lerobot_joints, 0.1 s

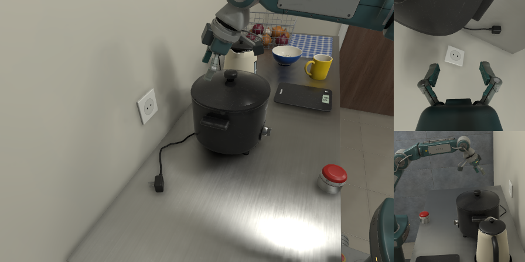R joints 3 27 59 4 69 -32, 658 -21 301, 43 5 -90, -44 88 -16, 64. Camera 439 478 572, 35 -67 -66, -91 -41 -6
{"j1.pos": 3.3, "j2.pos": 26.6, "j3.pos": 58.8, "j4.pos": 4.5, "j5.pos": 69.1, "j6.pos": -32.3, "grip.pos": 92}

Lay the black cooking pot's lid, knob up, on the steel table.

{"j1.pos": 9.4, "j2.pos": 22.3, "j3.pos": 66.1, "j4.pos": 9.4, "j5.pos": 65.9, "j6.pos": -34.2, "grip.pos": 92}
